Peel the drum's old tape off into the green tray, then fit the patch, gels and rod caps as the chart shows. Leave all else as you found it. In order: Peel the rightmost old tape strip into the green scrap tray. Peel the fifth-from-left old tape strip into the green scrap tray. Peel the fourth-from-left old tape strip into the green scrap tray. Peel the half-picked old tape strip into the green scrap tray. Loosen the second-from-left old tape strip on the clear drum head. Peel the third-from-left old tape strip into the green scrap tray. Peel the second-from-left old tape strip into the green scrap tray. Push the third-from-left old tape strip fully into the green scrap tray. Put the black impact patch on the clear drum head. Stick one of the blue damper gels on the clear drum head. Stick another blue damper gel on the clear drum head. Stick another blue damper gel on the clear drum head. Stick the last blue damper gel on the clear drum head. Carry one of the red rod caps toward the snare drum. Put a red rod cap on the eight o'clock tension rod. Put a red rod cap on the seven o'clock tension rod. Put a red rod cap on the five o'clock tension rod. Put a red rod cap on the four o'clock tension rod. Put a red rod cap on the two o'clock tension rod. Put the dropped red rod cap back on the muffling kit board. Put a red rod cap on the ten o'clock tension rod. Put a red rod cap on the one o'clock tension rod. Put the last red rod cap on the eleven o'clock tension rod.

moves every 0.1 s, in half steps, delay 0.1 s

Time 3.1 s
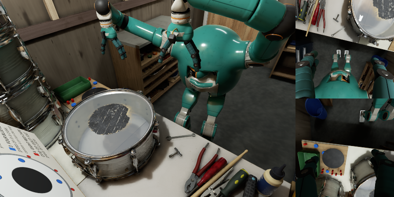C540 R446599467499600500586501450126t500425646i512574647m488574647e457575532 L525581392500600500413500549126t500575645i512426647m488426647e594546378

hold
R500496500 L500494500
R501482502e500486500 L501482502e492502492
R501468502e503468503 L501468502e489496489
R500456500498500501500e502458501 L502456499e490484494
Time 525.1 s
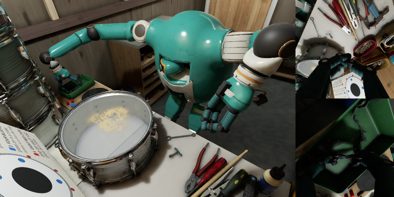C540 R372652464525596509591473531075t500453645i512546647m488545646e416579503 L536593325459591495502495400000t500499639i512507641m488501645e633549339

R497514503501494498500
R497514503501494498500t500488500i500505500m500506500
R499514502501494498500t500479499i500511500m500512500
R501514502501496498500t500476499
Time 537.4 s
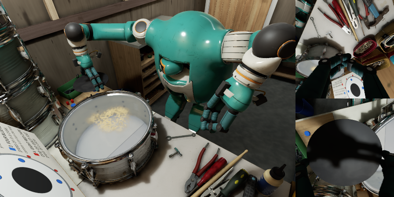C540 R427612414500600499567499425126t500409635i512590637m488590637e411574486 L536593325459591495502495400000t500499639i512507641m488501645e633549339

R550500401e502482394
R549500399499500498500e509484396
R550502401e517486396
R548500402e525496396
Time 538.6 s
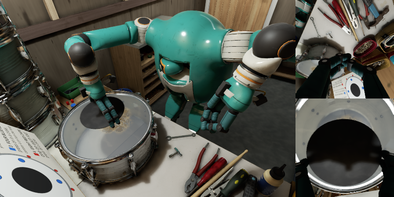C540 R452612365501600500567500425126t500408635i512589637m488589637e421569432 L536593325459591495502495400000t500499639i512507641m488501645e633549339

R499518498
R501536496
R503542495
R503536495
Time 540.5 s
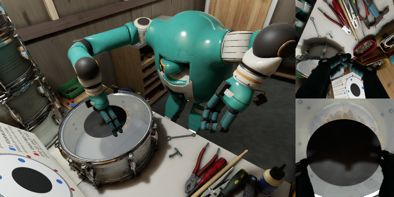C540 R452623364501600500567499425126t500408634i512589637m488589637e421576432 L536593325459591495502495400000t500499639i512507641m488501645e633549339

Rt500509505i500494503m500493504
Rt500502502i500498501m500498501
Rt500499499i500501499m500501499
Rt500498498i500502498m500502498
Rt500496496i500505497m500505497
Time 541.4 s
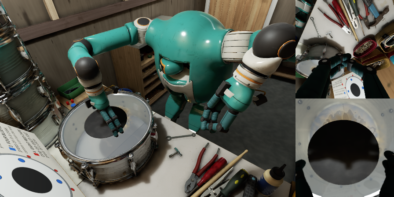C540 R452623364501600500567499425126t500402628i512597632m488597632e421576432 L536593325459591495502495400000t500499639i512507641m488501645e633549339

hold
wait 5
R498494501
R499486502
R498474501502500499500
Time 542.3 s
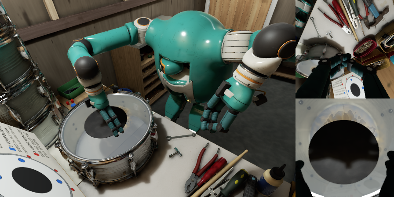C540 R452622364501600500567499425126t500400627i512600630m488600630e421575432 L536593325459591495502495400000t500499639i512507641m488501645e633549339

R500468500
R502468499500500500500
R500474500
R500486500
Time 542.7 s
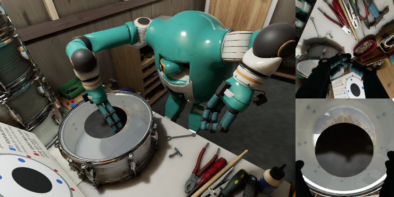C540 R452616364501600500567500425126t500400627i512600630m488600630e421572432 L536593325459591495502495400000t500499639i512507641m488501645e633549339

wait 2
R500500500t500500501
Rt500504504i500496503m500496503
Rt500512510i500488509m500487509
Rt500520515i500479514m500479514
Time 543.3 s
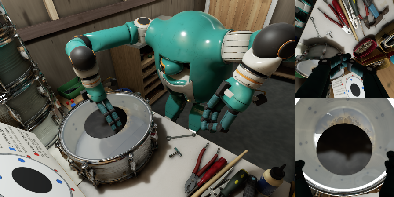C540 R452615364501600500566500425126t500402629i512598632m488598632e422571431 L536593325459591495502495400000t500499639i512507641m488501645e633549339

Rt500520514i500478513m500479513
Rt500514509
Rm500492504
hold
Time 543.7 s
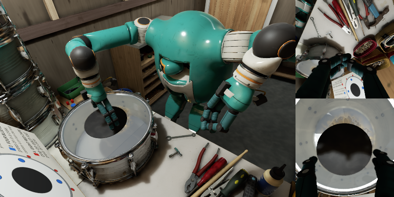C540 R452615364501600500566500425126t500423645i512576646m488576646e422571431 L536593325459591495502495400000t500499639i512507641m488501645e633549339

hold
R500508500t500506500i500494500m500494500
R498516499
R498520499m500495500
R498520499t500503501i500497501m500498501
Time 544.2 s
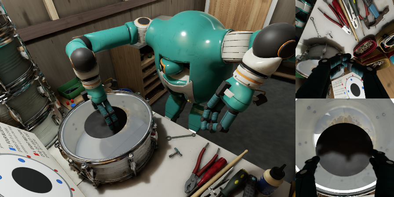C540 R452616364501600500567500425123t500429646i512569647m488570647e421572431 L536593325459591495502495400000t500499639i512507641m488501645e633549339

R498520501t500510503i500491502m500492502
R498518501t500501501i500498501m500498501
R498512501t500505501i500495501m500495501
Rt500498499i500505499m500504499
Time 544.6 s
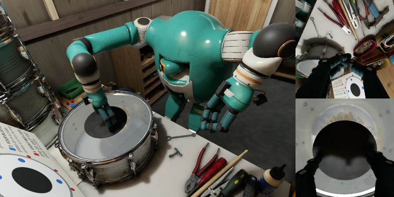C540 R451620364500600500566500425114t500433647i512563648m488565648e421574432 L536593326459591495502495400000t500499639i512507641m488501645e633549339

Rt500497498m500504498
Rm500505498
hold
R498514501m500503499
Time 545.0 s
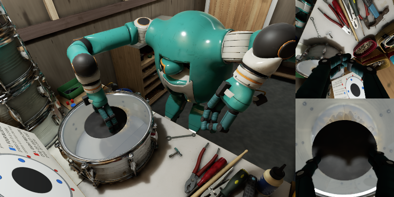C540 R451620364500600500567500425120t500431645i512568647m488568646e421574432 L536593325459591495502495400000t500499639i512507641m488501645e633549339

R498518501t500499500m500501500
R498522501m500499500
Rm500498501
R499524502
Rt500501501
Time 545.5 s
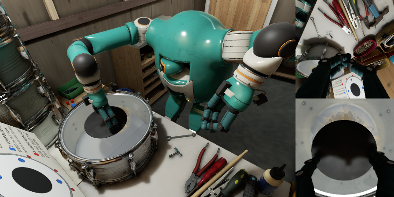C540 R452620363500600500567500425122t500429644i512568647m488569646e421575432 L536593326459591495502495400000t500499639i512507641m488501645e633549339

R497526503t500502501
hold
R497524503t500503502i500501500
hold
Rt500503502
Rm500498501
Rt500504502
Rt500504501
R498500499500500500500
R498496501499500498500t500504501m500497501
R497486505t500505500i500496500m500494500
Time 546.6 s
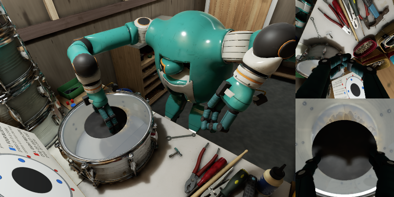C540 R452620363499600501567501425121t500431646i512569646m488569647e422574431 L536593326459591495502495400000t500499639i512507641m488501645e633549339

R487462522499500498500t500510499i500488500m500489499
R477444544t500509499i500488500m500490499e478452541
R461462577t500507500i500488500m500489500e465454576
R446488604t500505500i500488500m500488500e457480609
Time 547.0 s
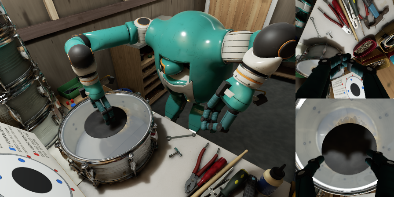C540 R449613368500600500567500425101t500441646i512559647m488558646e419569436 L536593325459591495502495400000t500499639i512507641m488501645e633549339

R440500614t500505500i500488500m500487500e462492625
R439502616t500506500i500488500m500488500
R441500616t500507500i500488500m500488500
R441500616t500508500i500488500m500488500
